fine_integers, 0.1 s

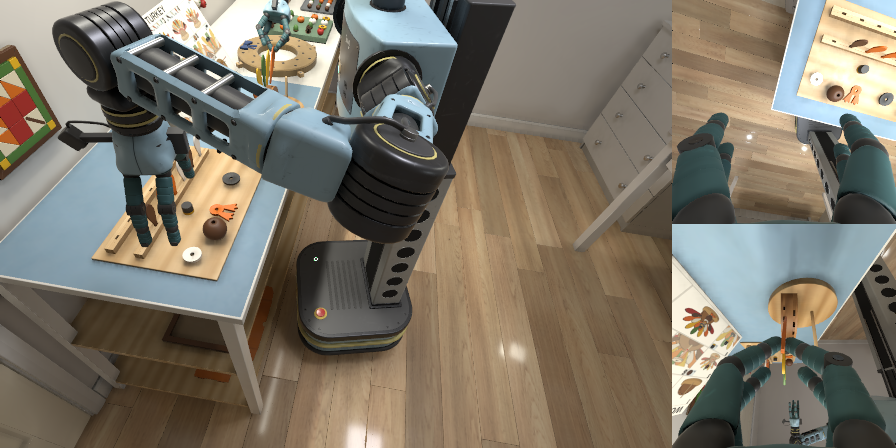R 279 -474 950, 18 67 -72, -97 25 0, 0, tips 20 -8 131, 19 7 131, -19 23 131, -19 -23 131. L 420 343 1073, 0 0 -100, 0 -100 0, 112, tips 19 66 131, 19 -66 131, -19 -66 131, -19 66 131. Base. Camera 250 732 1468, -13 -64 -75, -99 11 8
27852,-47388,95014,-15091,19482,6056,0,1953,-797,13117,1857,702,13063,-1857,2335,13100,-1857,-2311,13103,42010,34253,107319,31415,-3,-26,11170,1857,6609,13105,1857,-6611,13103,-1857,-6611,13103,-1857,6612,13102,0,0,0

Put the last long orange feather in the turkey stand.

28071,-47092,94957,-14983,19466,5980,48,1964,47,12781,1857,-564,12448,-1857,2385,13114,-1857,-2359,13116,42024,34253,107311,31415,-2,-26,11170,1857,6609,13105,1857,-6611,13103,-1857,-6611,13103,-1857,6612,13102,0,5,-1
